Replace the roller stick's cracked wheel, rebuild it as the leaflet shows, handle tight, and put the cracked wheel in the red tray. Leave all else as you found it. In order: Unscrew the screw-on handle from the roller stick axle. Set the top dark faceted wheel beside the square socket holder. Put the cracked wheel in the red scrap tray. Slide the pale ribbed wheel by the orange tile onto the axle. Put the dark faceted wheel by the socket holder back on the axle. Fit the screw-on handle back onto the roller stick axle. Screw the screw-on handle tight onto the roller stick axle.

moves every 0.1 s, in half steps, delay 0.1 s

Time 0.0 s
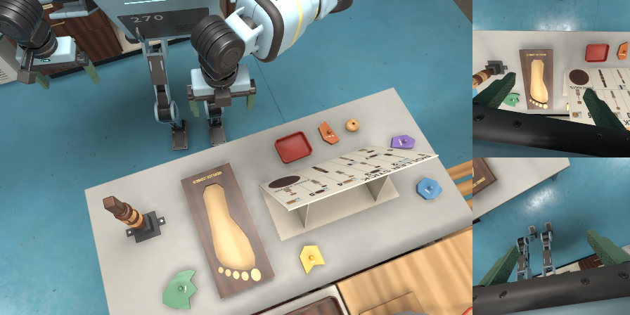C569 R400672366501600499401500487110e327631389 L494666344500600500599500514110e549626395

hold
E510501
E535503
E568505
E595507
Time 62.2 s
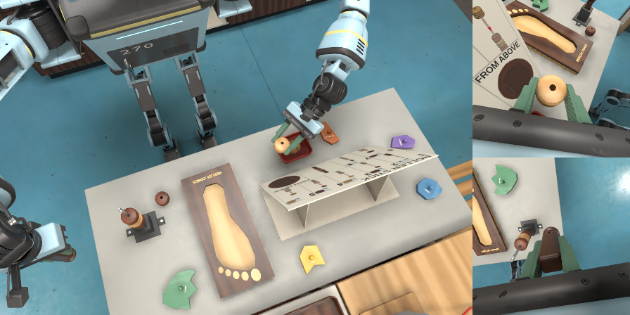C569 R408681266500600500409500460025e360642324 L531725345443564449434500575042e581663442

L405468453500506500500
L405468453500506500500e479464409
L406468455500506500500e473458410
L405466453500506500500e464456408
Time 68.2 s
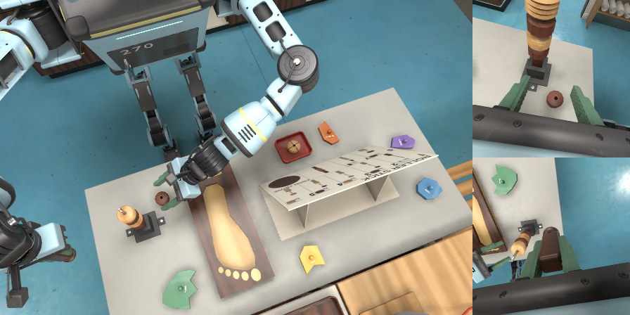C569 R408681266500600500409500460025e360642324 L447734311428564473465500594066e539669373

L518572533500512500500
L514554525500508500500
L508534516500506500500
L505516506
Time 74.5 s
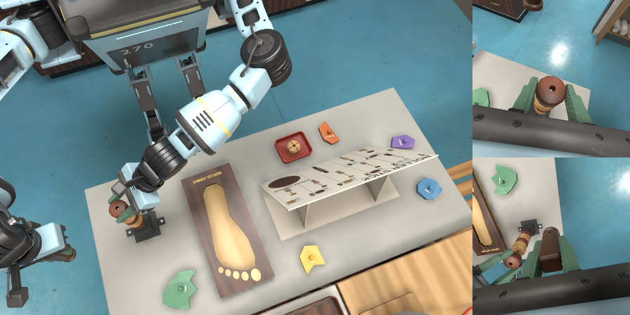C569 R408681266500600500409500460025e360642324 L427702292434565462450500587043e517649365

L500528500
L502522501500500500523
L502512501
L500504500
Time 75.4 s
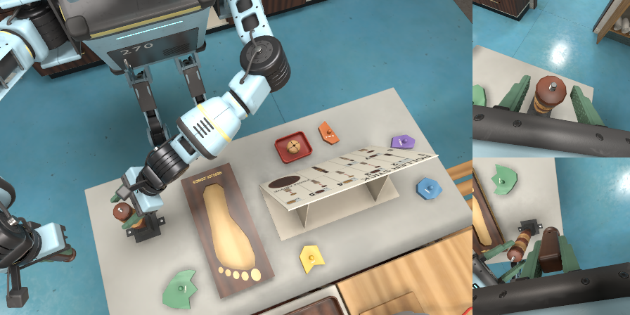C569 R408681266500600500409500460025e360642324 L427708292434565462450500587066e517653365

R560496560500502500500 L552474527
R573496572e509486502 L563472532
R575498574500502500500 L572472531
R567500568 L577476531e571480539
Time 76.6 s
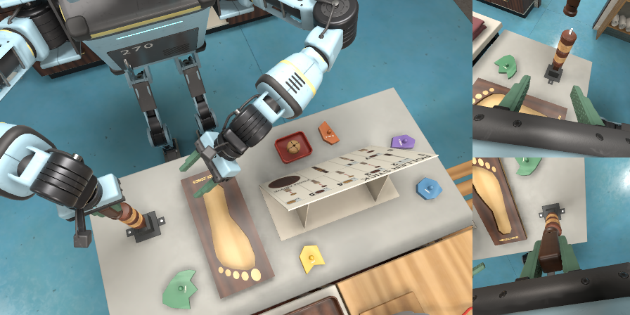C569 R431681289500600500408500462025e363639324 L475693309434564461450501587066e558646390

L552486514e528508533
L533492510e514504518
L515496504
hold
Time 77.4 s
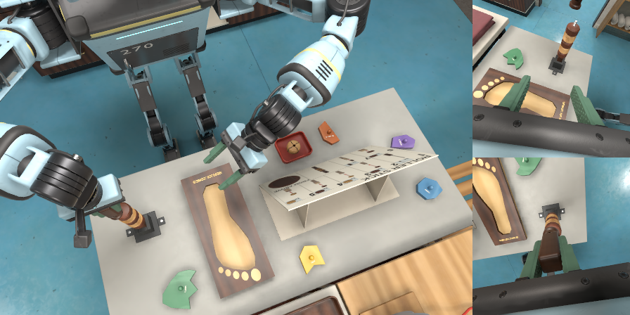C569 R431681289500600500408500462025e363639324 L488690313434564462450500587066e565648398

R490534520
R492532517
R497528510
R499522504
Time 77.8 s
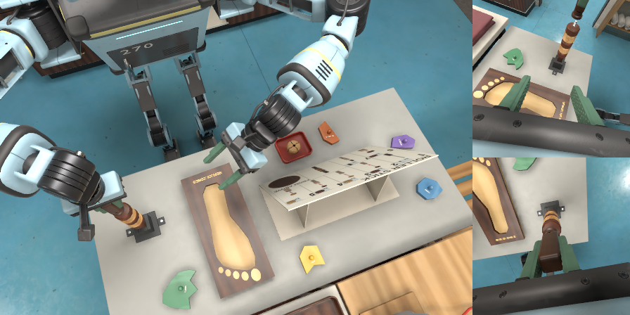C569 R429688293500600499408500462025e360642324 L488690313434565462450501587066e565648398

R500516500
R500512500
R500508500
hold
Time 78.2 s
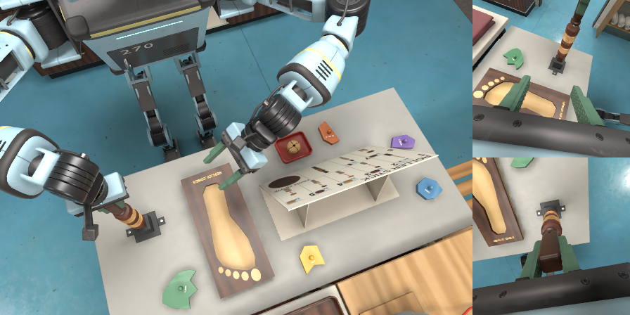C569 R429692293500600500408500462025e359644324 L488690313434565462450501587066e565648398

hold
R500498500
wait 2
R500502500
R500506500
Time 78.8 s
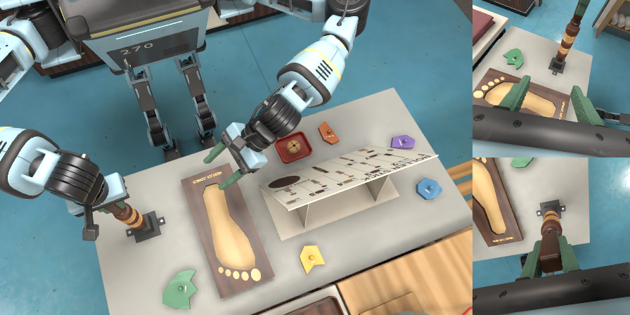C569 R429692293500600500408500462025e359644324 L488690313434565462450501587066e565648398

R500510500
R498510499
R500500500
hold
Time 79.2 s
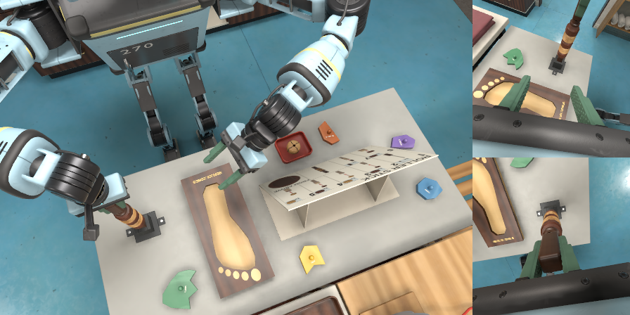C569 R429693293500600499408500462025e359644324 L488690313434564462450501587066e565647398

hold
hold
hold
hold
R500500500500544500500
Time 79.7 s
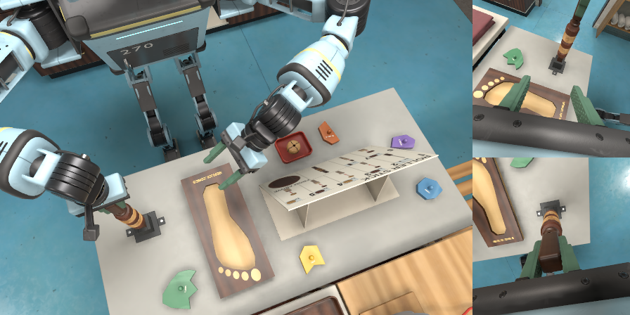C569 R429693293500600499408500462025e359644324 L488690313434565462450501587066e565648398

R500500500500588500500
R500500500500604500500
R500500500500606500500e503486502
R500500500500606500500
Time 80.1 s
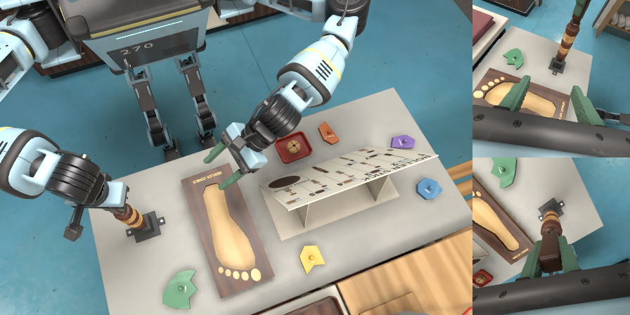C569 R429693293500600500401500512025e359644324 L488690313434565462450501587066e565648398

R500500500500606500500
R500500500500606500500
R500500500500606500500e499486504
R500500500498606499500
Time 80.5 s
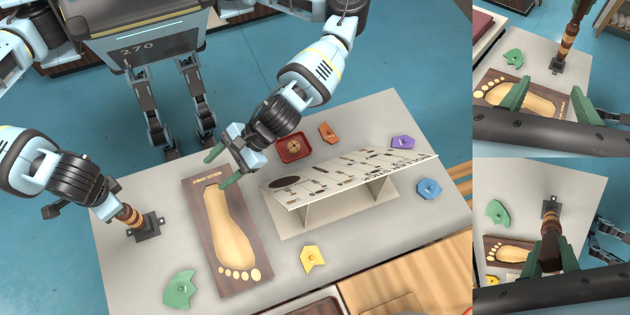C569 R429693293500600500438500579025e359642325 L488690313434565462450501587066e565648398

R500500500498606499500
R500500500498606499500
R501500498498608499500e501482506
R501500498498606499500
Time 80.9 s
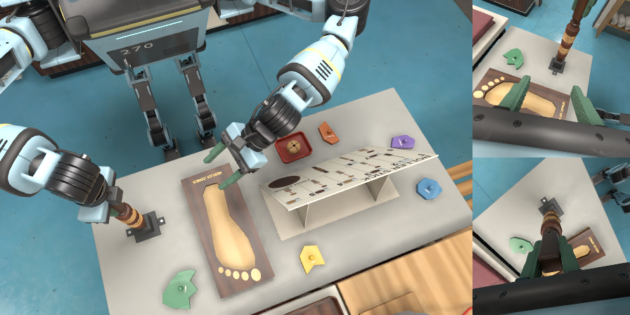C569 R429693293500600500512500599025e359639325 L488690313434565462450501587066e565648398

R501500498498606499500
R500500500498606499500
R501500498498606499500
R501500498498606499500e504482505
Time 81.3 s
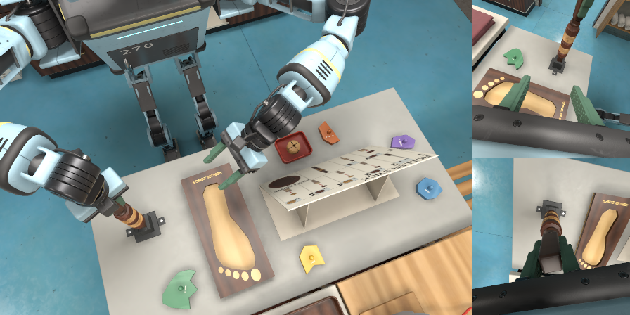C569 R429693294500600500579500561025e359636326 L488690313434565462450501587066e565648398

R501500498497606500500
R500500500497606500500
R498500499497606500500
R498500499497606500500e505480506
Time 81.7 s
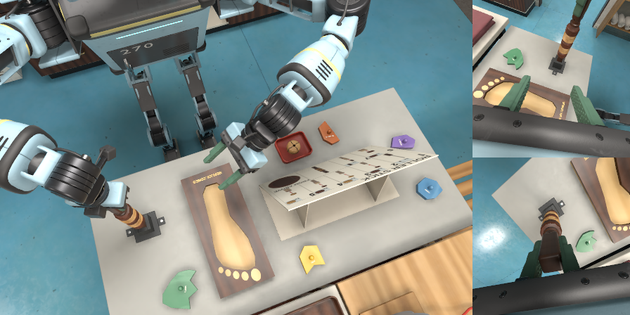C569 R429693294500600500599500487025e360633327 L488690313434564462450501587066e565647398

R500500497497606500500
R501500498499608502500
R500500497499606502500
R498500499499606502500e511476508
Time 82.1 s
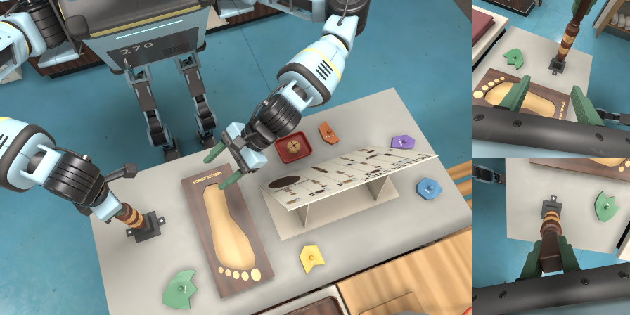C569 R429693293501600500560499420025e361630328 L488690313434564462450501587066e565647398

R500502500499600502517
R500502500499564502500
hold
hold
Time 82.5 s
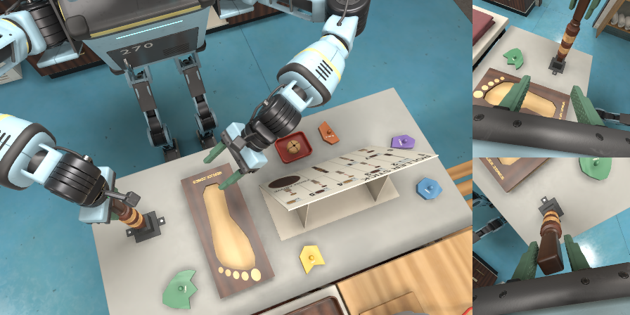C569 R429693293500600500499500400042e362626330 L488690313434565462450501587066e565647398

R500500500500492500500
R500500500500456500500
R500500500502418501500
R500500500502398501500
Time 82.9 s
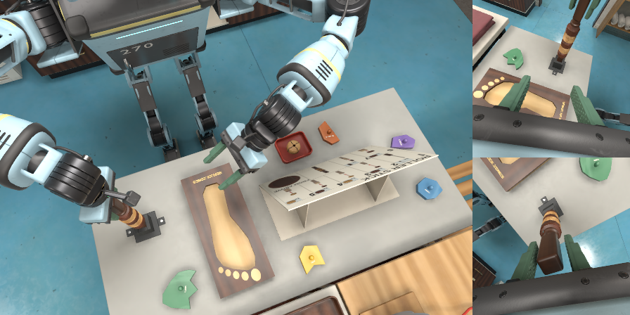C569 R429693293500600499510499401042e362627329 L488690313434565462450501587066e565647398

R500500500500394500500
R499500502500394500500e492512497
R500500500500394500500
R500498500500394500500
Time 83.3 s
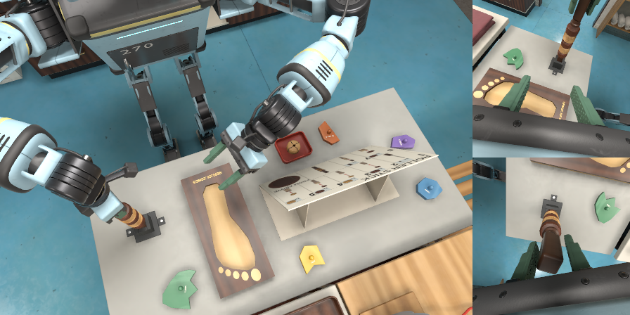C569 R429693293500600499577500436042e361631328 L488690313434565462450501587066e565647398

R500500500500396500500
R500502500501396498500e495512496
R500500500501394498500
R500500500500394500500
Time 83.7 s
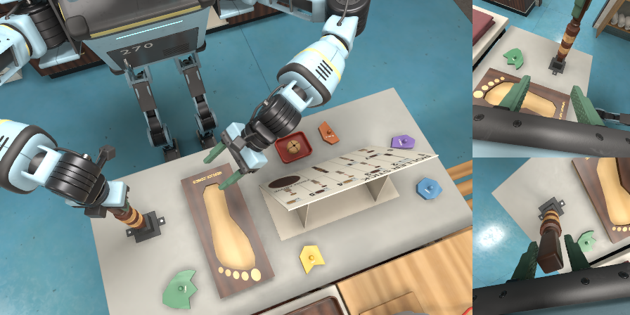C569 R429693293500600499600500508042e360634327 L488690313434565462450501587066e565647398

R500500500500396500500
R500500500500394500500
R501500498500394500500e498506499
R500500500500394500500
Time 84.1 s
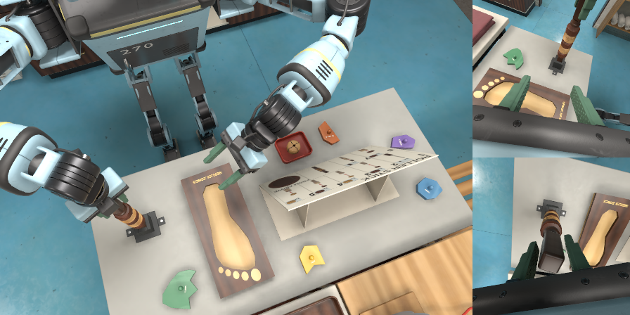C569 R429693293500600499564500577042e359637326 L488690313434565462450501587066e565647398

R500500500500394500500
R500502500502394501500
R500500500502394501500
R500500500500396500500e496508499
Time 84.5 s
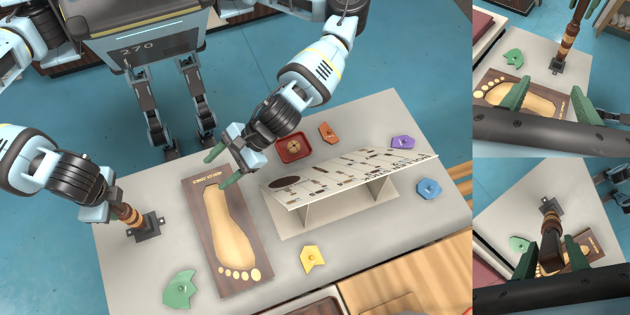C569 R429693293500600499491501600042e359640325 L488690313434565462450501587066e565648398

R500500500501396498500
R500500500500394500500
R500500500500394500500
R500500500500394500500e501504498
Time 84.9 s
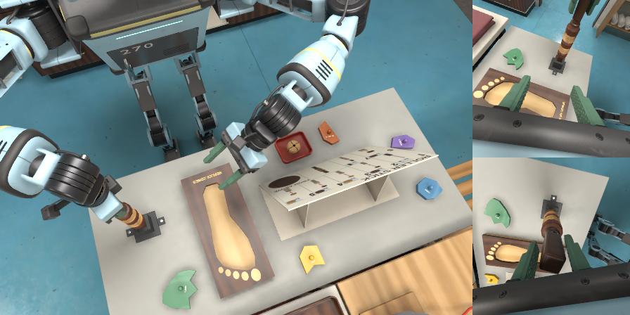C569 R429693293500600499424501564042e359642324 L488690313434565462450501587066e565647398

R500500500502402501500
R500500500500438500500
R500502500500476500500
R500500500
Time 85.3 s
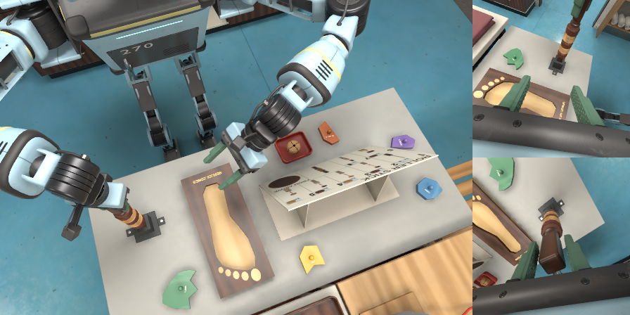C569 R429693293500600500400500505042e359644324 L488690313434564462450501587066e565647398

R500500500500500500473
hold
R500500500
hold
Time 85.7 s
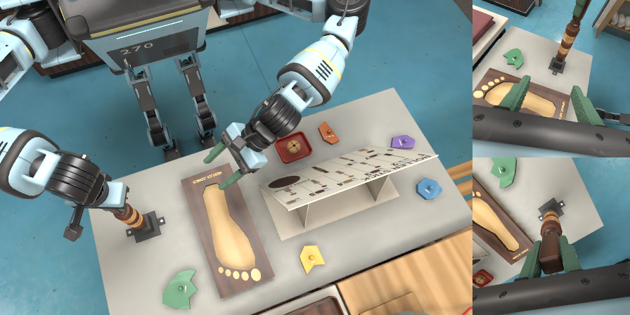C569 R429693293500600499400500502025e358644324 L488690313434565462450501587066e565647398

R500500500500508500500
R500500500500544500500
R500500500500584500500
R500500500500602500500e500490503
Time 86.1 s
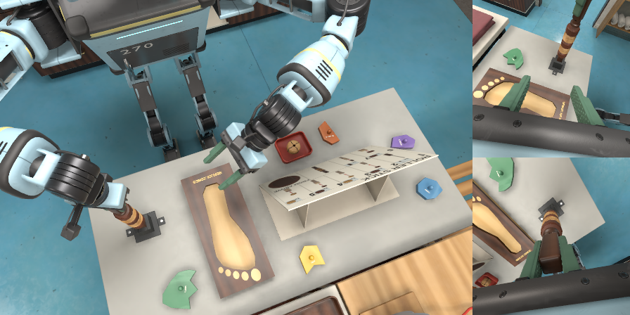C569 R429693293500600500401500516025e358644324 L488690313434565462450501587066e565647398

R500500500500604500500
R502500501500606500500
R502500501500606500500e499486504
R501500498500606500500
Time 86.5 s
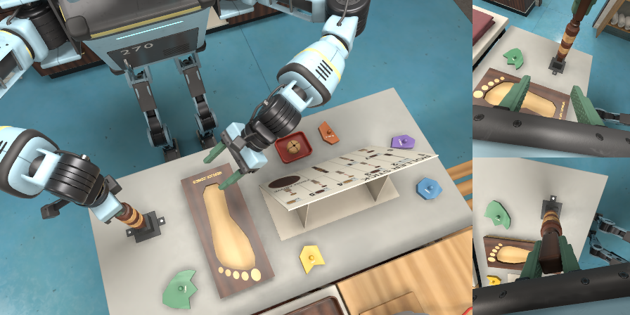C569 R429693293500600500440500580025e359642325 L488690313434565462450501587066e565648398

R501500498498606499500
R500500500498606499500e499486504
R500500500498606499500
R501500498498606499500
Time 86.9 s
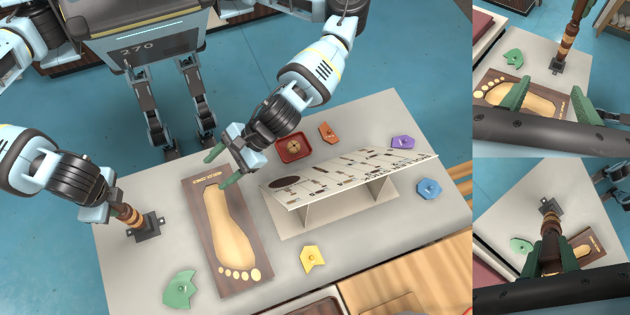C569 R429693293500600500514500599025e359639325 L488690313434565462450501587066e565648398

R501500498498606499500
R501500498497606500500e502486504
R500500500497606500500
R500500497497604500500e501484506
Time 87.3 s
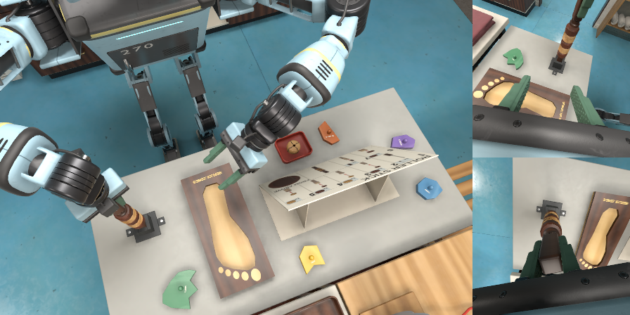C569 R429693294500600500580500560025e359637326 L488690313434565462450501587066e565648398

R500500497497606500500
R498500499497606500500e505480506
R500500500499606502500
R500500500499604502500
